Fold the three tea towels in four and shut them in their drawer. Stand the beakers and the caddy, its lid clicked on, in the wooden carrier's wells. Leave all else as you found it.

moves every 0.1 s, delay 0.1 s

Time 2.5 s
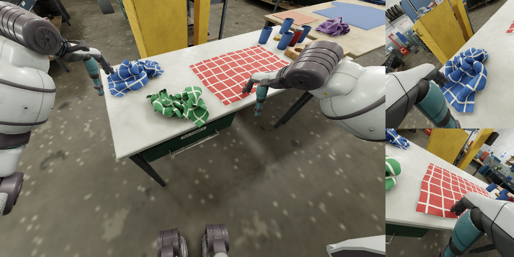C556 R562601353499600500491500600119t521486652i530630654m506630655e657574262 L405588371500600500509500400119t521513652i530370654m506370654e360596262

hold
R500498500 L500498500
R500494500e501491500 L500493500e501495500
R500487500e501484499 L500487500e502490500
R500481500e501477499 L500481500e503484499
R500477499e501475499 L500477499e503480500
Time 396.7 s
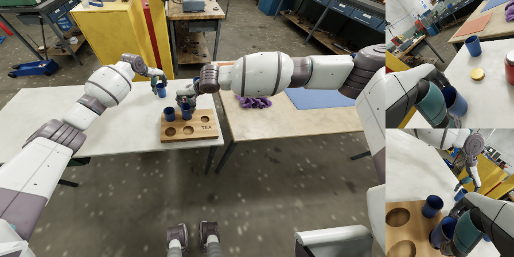C556 R490634374500600500425500566055t522517653i530595654m506591654e617550326 L444643428500600500451500413076t522490653i530394655m505395654e387596302

R500511500 Lt500496500i500505500m500505500
R500511500 Li500505500m500505500
R500509500 Lt500496500i500505500m500505500
R500507500 Lt499496500i500505500m500505500
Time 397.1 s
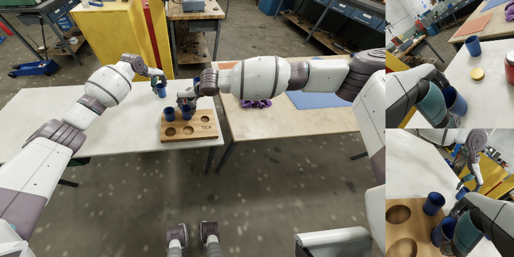C556 R490638374500600500425500566055t522517653i530595654m506591654e617552325 L444643428500600500451500413065t522486653i530400655m505401654e387596302

R500505500 Lt499496500i500505500m500505500
Lt500496500i500505500m500505500
R500502500 Lt500501500i499500500m500505500
R500502500500500499500 Lm500505500
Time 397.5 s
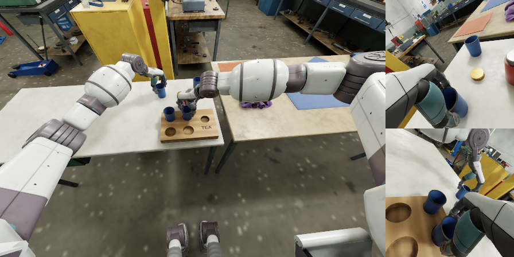C556 R490640374500600500425500566055t521517653i530595654m506591654e617554325 L444643428500600500451500413057t521483653i530404655m505407654e387596302

Lt500496500i500503500m501500500
Lt501490499i500506499m500500499
Rt500510499i500495499m500497499 Lt501485498i500509498m500501499
Rt500503500i500498500m500499500 Lm500503499
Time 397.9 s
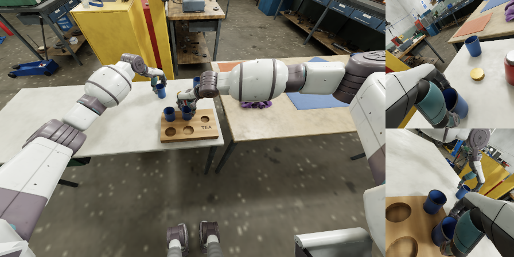C556 R490640374500600500425500566055t521517653i530595654m506591654e616554326 L444643428500600500451500413057t521483654i530405655m506408654e387596302

Rt500499500i500501500m500501500 Li500509499m500504500
Lm500504499
Rt500499500i500501500m500501500
Rt500499500i500501500m500501500
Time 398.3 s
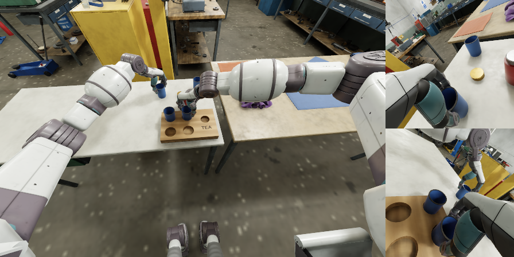C556 R490641374500600500425500566058t521516653i530596654m506592654e616554326 L444643428500600500451500413055t521482653i530405655m505408654e387596302

Rt500497500i500503500m500503500
Rt500494500i500507500m500509500
Rt500492500i500510500m500513500
Rt500493500i500509500m500513500
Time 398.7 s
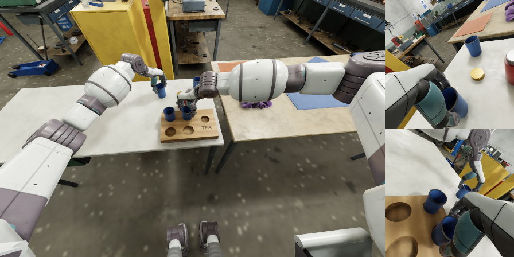C556 R490641374500600500425500566064t521513653i530599654m506596654e616554326 L444643428500600500451500413055t521482653i530405655m505408654e387596302

Rt500497500m500508500
hold
hold
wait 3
R500493500t500499500i500502500m500502500 L499493499
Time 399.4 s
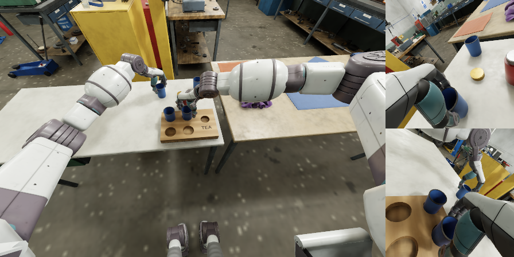C556 R490641374500600500425500566080t521507653i530608654m506608654e616554326 L444643428500600500451500413055t521482653i530405655m505408654e387596302

R500484500 L499485498
R500472500e503483500 L497475493500501500500e489489498
R501467502e503479500 L495472486
R503466510500501500500e503479500 L493473478500501500500
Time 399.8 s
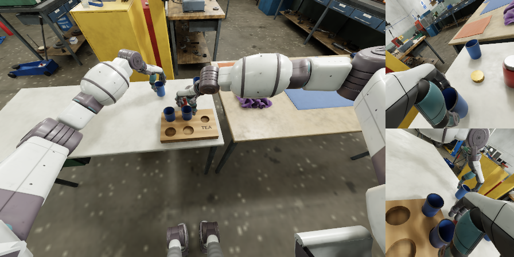C557 R490633374500600500425500566083t521506653i530610654m506610654e617551325 L444637426500600500450500413055t521482653i530405655m505408654e385594301

R506472519500502500500e502483500 L494480471500502500500
R509482529500503500500e500488501 L495487467
R510490535500503500500e498492502 L496490466499502500500
R510498536499504500500e495497504 L496495464499502499500
